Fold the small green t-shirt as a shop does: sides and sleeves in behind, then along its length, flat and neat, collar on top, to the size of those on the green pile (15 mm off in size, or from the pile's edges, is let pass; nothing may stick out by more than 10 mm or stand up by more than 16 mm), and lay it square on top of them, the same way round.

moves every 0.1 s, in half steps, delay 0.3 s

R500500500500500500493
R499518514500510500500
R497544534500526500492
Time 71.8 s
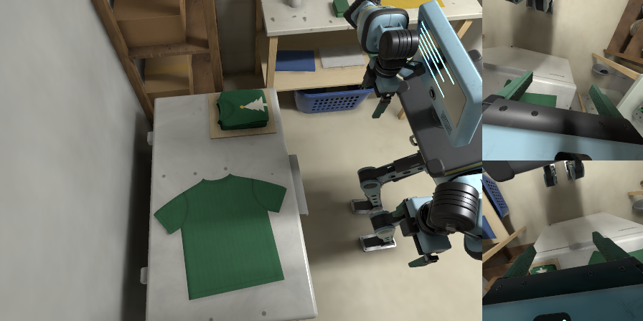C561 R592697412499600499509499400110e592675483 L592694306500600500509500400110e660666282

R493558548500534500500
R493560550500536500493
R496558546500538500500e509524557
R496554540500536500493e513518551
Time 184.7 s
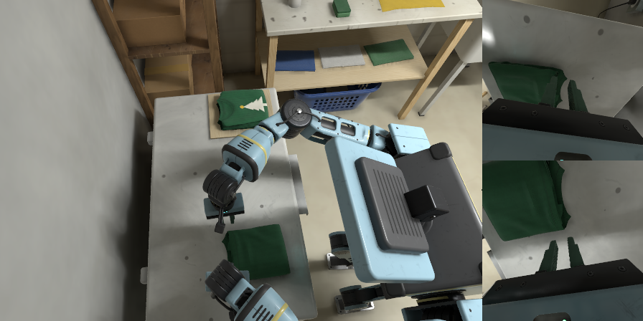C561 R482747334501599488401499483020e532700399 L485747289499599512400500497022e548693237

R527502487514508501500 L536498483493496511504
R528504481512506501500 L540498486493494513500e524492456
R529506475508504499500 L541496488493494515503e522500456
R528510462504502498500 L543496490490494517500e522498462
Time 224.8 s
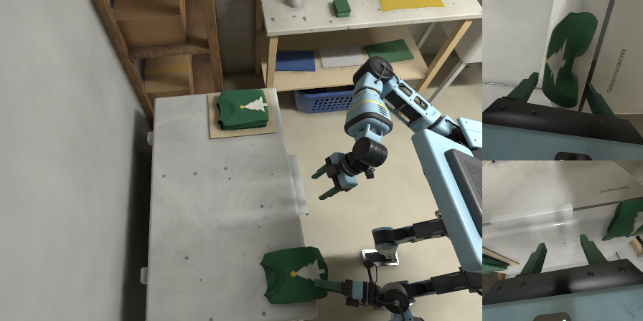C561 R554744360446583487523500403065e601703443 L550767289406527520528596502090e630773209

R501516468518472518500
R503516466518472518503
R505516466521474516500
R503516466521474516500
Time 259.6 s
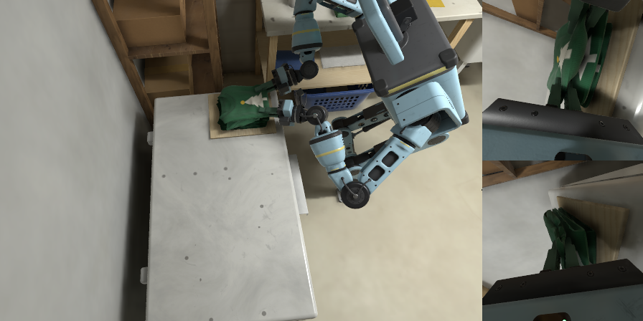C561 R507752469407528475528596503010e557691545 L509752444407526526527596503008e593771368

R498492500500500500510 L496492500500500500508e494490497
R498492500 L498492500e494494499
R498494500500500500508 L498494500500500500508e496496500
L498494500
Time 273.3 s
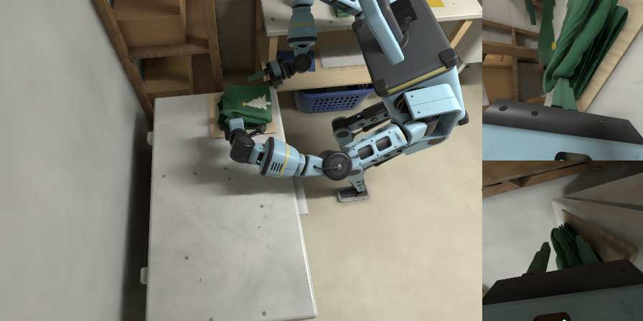C561 R501752478407528477528596503050e557692554 L485752436484547587509588454000e569741381

hold
hold
L500502504
L499502508
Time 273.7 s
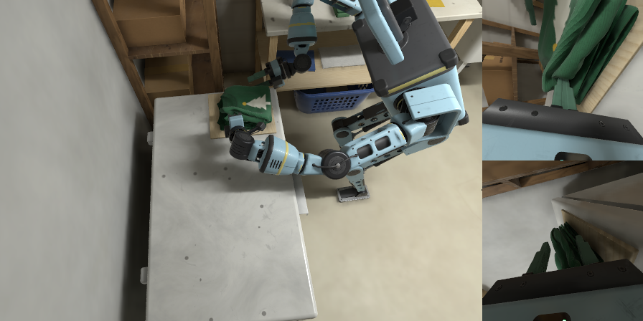C561 R501752478407528477528596503050e557692554 L485753439484547587509588454000e569741382

L501502510
L501504508
L502506504
hold
L500504502
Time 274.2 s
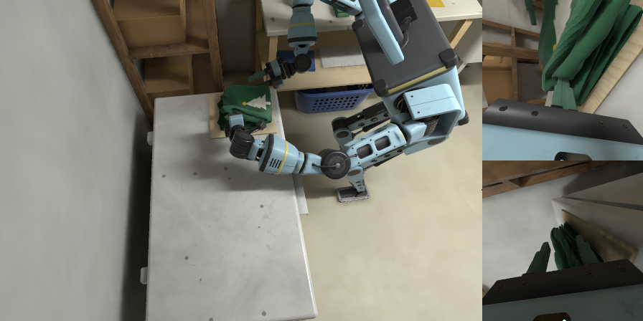C561 R501752478407528477528596503050e557692554 L485753440484547587509588454000e569742383

hold
hold
hold
hold
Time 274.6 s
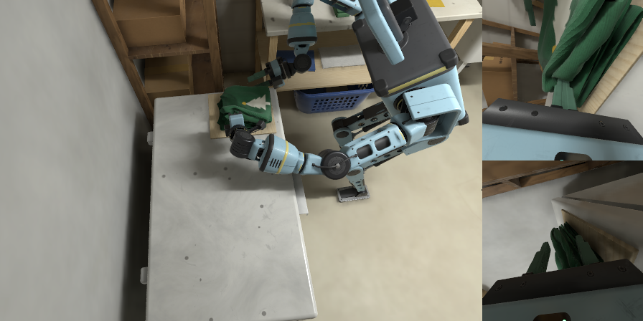C561 R501752478407528477528596503050e557692554 L485753441483547587509588454000e569742383

hold
hold
hold
hold
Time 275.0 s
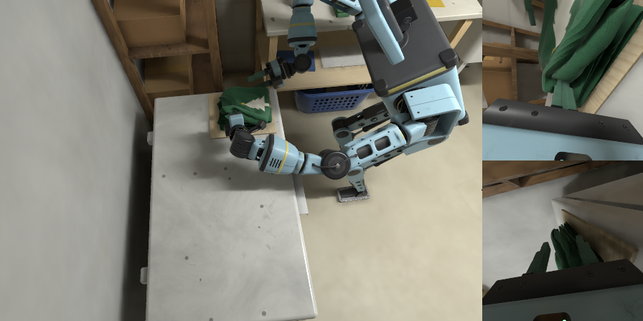C561 R501752478407528477528596503050e557692554 L485753441483547587509588454000e569742383

hold
hold
hold
hold
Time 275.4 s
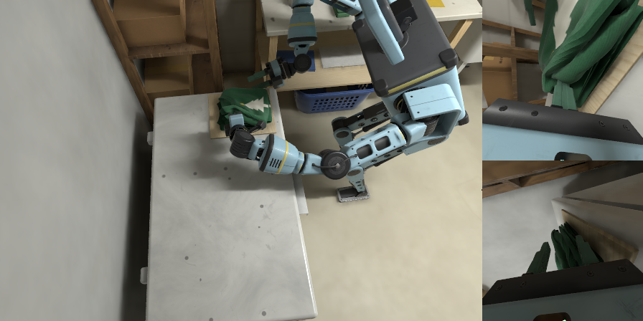C561 R501752478407528477528596503050e557692554 L485753441483547587509588454000e569742383

hold
hold
hold
hold
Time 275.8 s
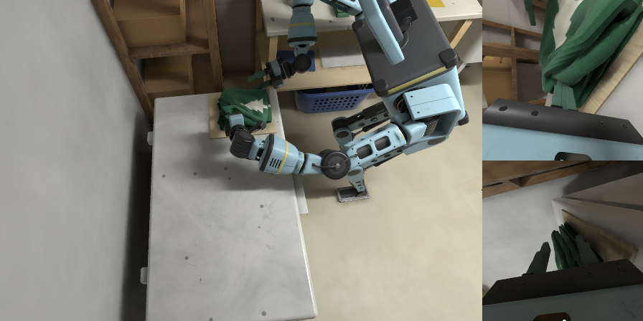C561 R501752478407528477528596503050e557692554 L485753441483547587509588454000e569742383

hold
hold
hold
hold
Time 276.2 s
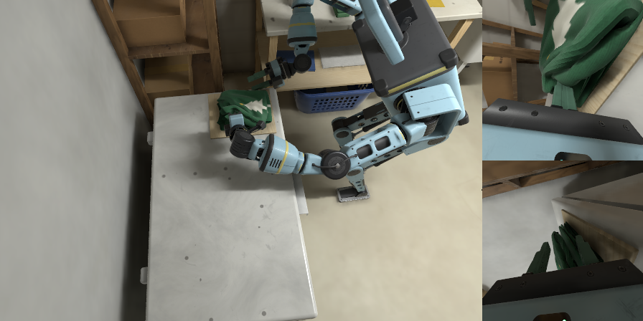C561 R501752478407528477528596503050e557692554 L485753441483547587509588454000e569742383

hold
hold
hold
hold
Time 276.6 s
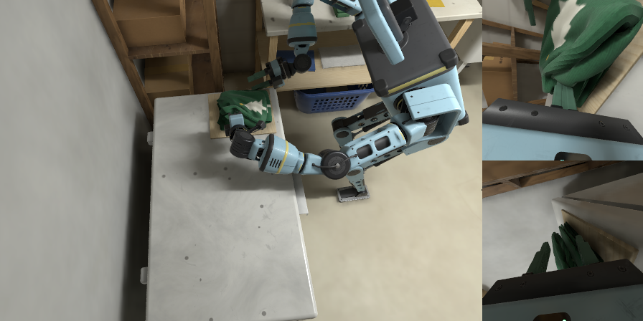C561 R501752478407528477528596503050e557692554 L485753441483547587509588454000e569742383

hold
hold
hold
hold
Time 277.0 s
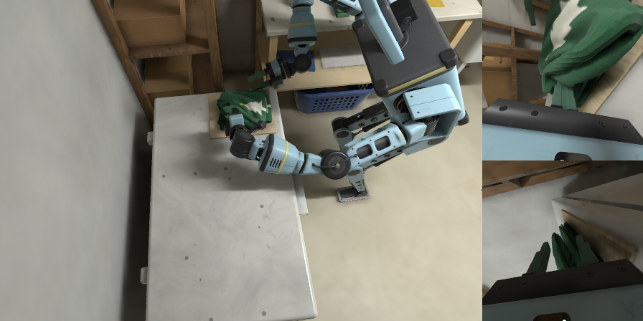C561 R501752478407528477528596503050e557692554 L485753441483547587509588454000e569742383

hold
hold
hold
hold
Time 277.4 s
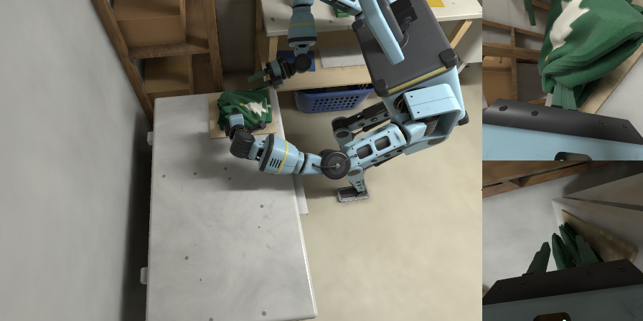C561 R501752478407528477528596503050e557692554 L485753441483547587509588454000e569742383

hold
hold
hold
hold
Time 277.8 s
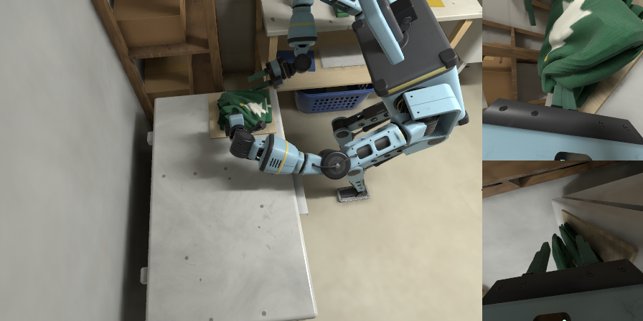C561 R501752478407528477528596503050e557692554 L485753441483547587509588454000e569742383

hold
hold
hold
hold
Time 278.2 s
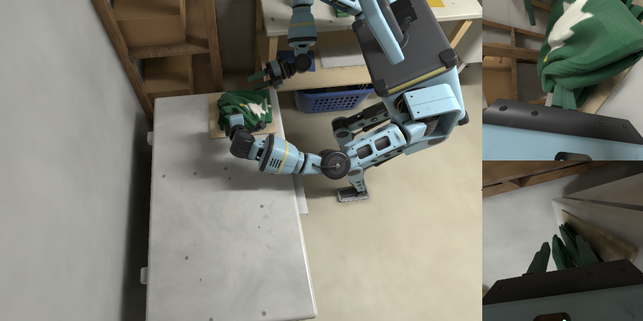C561 R501752478407528477528596503050e557692554 L485753441483547587509588454000e569742383

hold
hold
hold
hold
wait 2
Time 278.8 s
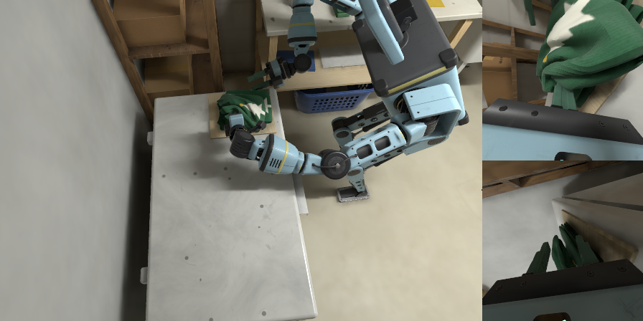C561 R501752478407528477528596503050e557692554 L485753441483547587509588454000e569742383

hold
hold
hold
hold
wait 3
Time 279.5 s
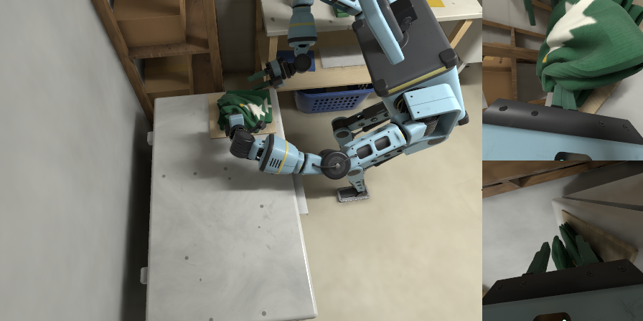C561 R501752478407528477528596503050e557692554 L485753441483547587509588454000e569742383

hold
hold
hold
hold
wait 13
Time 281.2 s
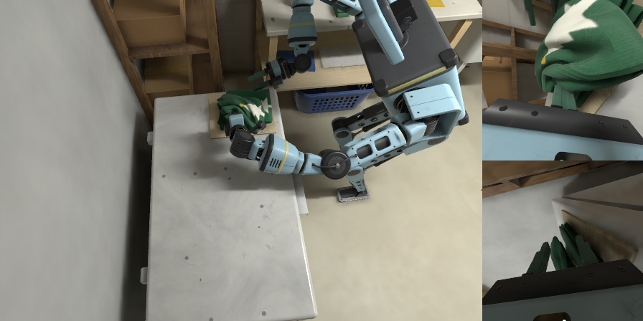C561 R501752478407528477528596503050e557692554 L485753441483547587509588454000e569742383

hold
hold
hold
hold
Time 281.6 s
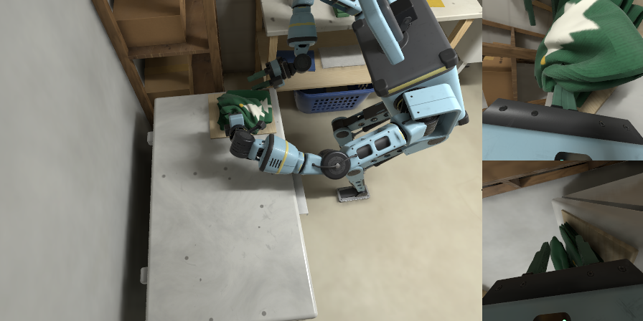C561 R501752478407528477528596503050e557692554 L485753441483547587509588454000e569742383

hold
hold
hold
hold
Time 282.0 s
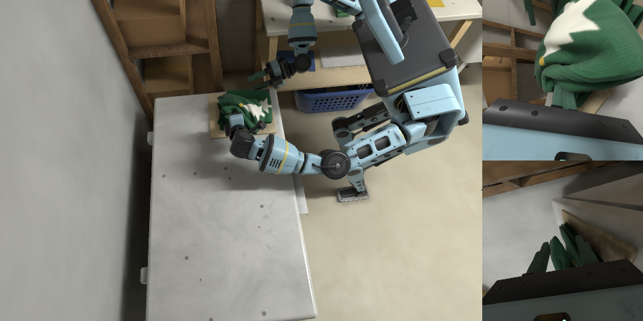C561 R501752478407528477528596503050e557692554 L485753441483547587509588454000e569742383

hold
hold
hold
hold
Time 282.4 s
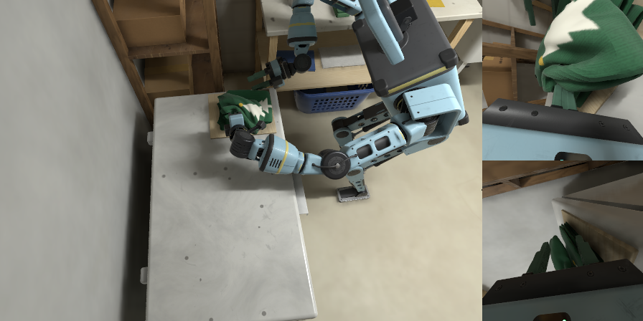C561 R501752478407528477528596503050e557692554 L485753441483547587509588454000e569742383

hold
hold
hold
hold
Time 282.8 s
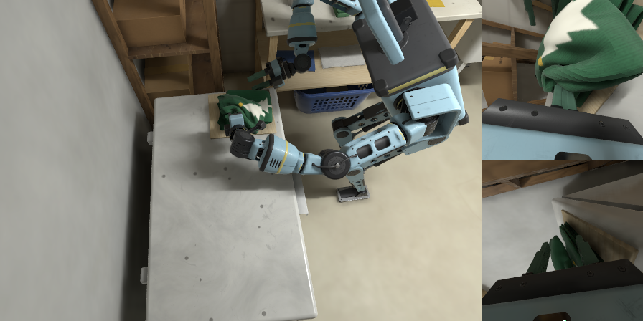C561 R501752478407528477528596503050e557692554 L485753441483547587509588454000e569742383

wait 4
L500494498
L500488496
L501488494
L501492492
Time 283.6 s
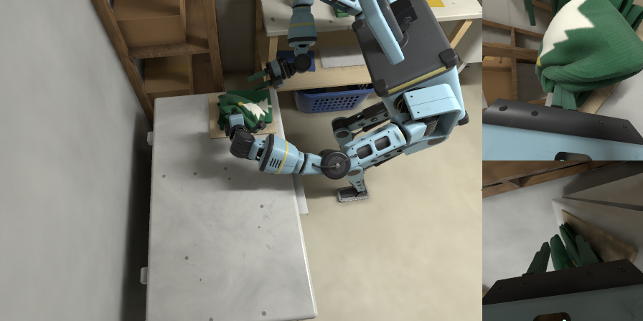C561 R501752478407528477528596503050e557692554 L485753441483547587509588454000e569742383

hold
hold
hold
hold
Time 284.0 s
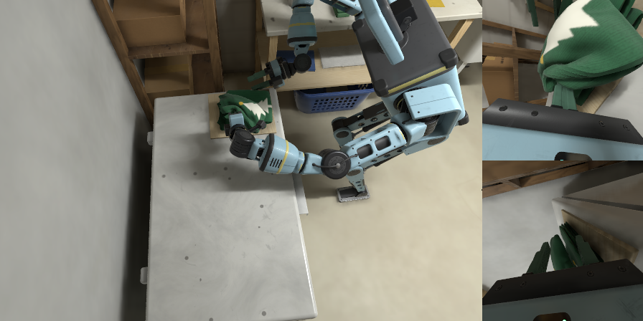C561 R501752478407528477528596503050e557692554 L485751440484547587509588454000e569741382

L499498492
L498496482
L496494476
L496494474
L496494472
